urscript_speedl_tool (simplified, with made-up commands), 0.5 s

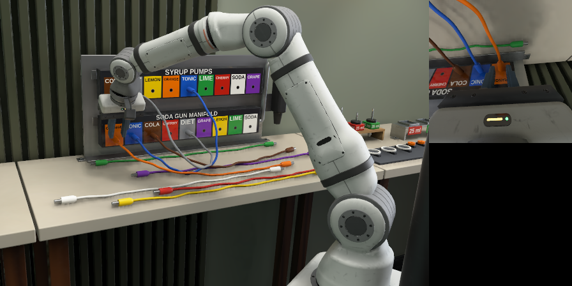R -249 331 1182, -22 87 44, -89 1 -45, 24. Base. Camera 421, 1 28 96, 100 -5 0

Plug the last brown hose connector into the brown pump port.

speedl(in_tool([-0.062, -0.026, -0.243, 0.20, -0.01, 0.36]), a=5)
rq_move(200)
set_base([0.000, 0.000, 0.000])
